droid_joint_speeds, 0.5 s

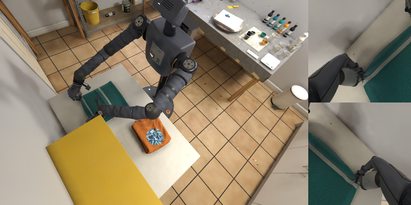R joints 45 22 -41 69 32 -64 18, 676 -183 26, -5 -1 -100, 98 17 -5, 0, tips 18 37 125, 21 52 126, 8 50 126, -13 47 121, -27 49 109. L joints 78 17 -106 65 57 -45 57, 673 66 25, -5 1 -100, -98 18 5, 0, tips 16 -39 125, 22 -52 126, 4 -49 126, -12 -47 122, -28 -49 109. Torso joints 695. Base. Camera 633 491 1040, -37 -28 -89, -78 61 13

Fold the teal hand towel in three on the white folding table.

[-0.06, 0.10, 0.03, 0.32, -0.02, -0.18, 0.11, 1.00, 0.000, 0.000, 0.000, 0.000, 0.000, 0.000, 0.000, 0.000, 0.000, 0.000, 0.000, 0.000, 0.000, 0.000, 0.000, 0.08, 0.13, 0.02, 0.33, -0.11, -0.15, 0.17, 1.00, 0.000, 0.000, 0.000, 0.000, 0.000, 0.000, 0.000, 0.000, 0.000, 0.000, 0.000, 0.000, 0.000, 0.000, 0.000, 0.000, 0.000, 0.000, 0.000]
